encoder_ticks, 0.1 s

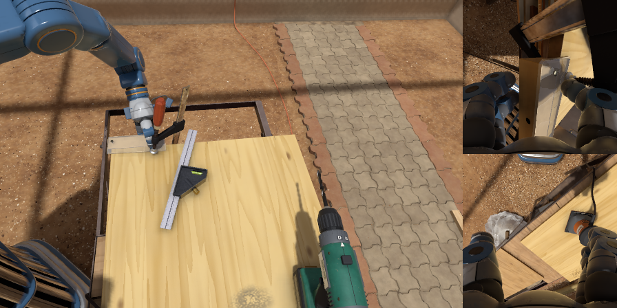R joints -21 47 9 71 -25 74 -53, 530 20 1133, 0 0 -100, 0 100 0, 115, tips 0 -72 116, 15 70 117, -15 70 117. L joints 64 62 -36 76 73 81 18, 224 590 828, 63 -41 -66, 55 -36 75, 55, tips 0 38 115, 15 -39 118, -15 -39 118. Torso joints 247. Camera 675 252 1528, -28 51 -81, 81 58 8
1813,2581,2151,2856,1759,2890,1444,115,0,-72,116,15,70,117,-15,70,117,2771,2750,1640,2916,2882,2967,2255,55,0,38,115,15,-39,118,-15,-39,118,247

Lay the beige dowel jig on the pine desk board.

1814,2582,2151,2853,1759,2891,1443,115,0,-72,116,15,70,117,-15,70,117,2758,2746,1641,2929,2885,2954,2255,60,0,43,117,15,-40,118,-15,-40,118,247
